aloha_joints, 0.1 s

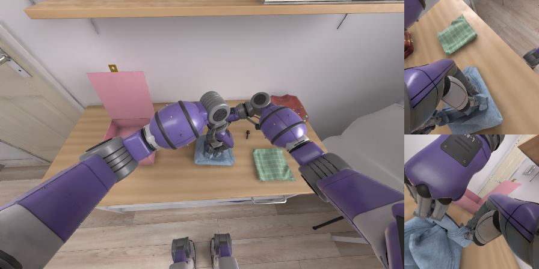R joints 57 28 -30 74 97 -74 -77, 508 -80 827, 1 42 -91, 6 91 42, 0, tips 15 37 124, 21 51 126, 5 48 125, -12 47 122. L joints 75 6 -68 89 55 -91 -22, 405 -74 826, 1 42 -91, 6 91 42, 1, tips 14 -34 124, 22 -50 125, 4 -50 125, -13 -47 122. Torso joints 436. Base. Head -5 55. Camera 156 -6 1308, 57 -5 -82, -9 -100 0
[1.314, 0.109, -1.195, 1.556, 0.952, -1.591, -0.381, 0.01, 0.014, -0.034, 0.124, 0.022, -0.050, 0.125, 0.004, -0.050, 0.125, -0.013, -0.047, 0.122, 1.003, 0.488, -0.532, 1.283, 1.700, -1.283, -1.348, 0.00, 0.015, 0.037, 0.124, 0.021, 0.051, 0.126, 0.005, 0.048, 0.125, -0.012, 0.047, 0.122, 0.436, 0.000, 0.000, 0.000, -0.086, 0.961]

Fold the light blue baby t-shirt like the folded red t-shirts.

[1.317, 0.062, -1.223, 1.494, 0.927, -1.586, -0.377, 0.00, 0.021, -0.077, 0.100, 0.018, -0.023, 0.110, 0.005, -0.036, 0.118, -0.013, -0.047, 0.122, 0.990, 0.484, -0.507, 1.220, 1.743, -1.307, -1.423, 0.00, 0.021, 0.078, 0.100, 0.018, 0.023, 0.110, 0.005, 0.034, 0.117, -0.012, 0.047, 0.122, 0.436, 0.000, 0.000, 0.000, -0.087, 0.961]
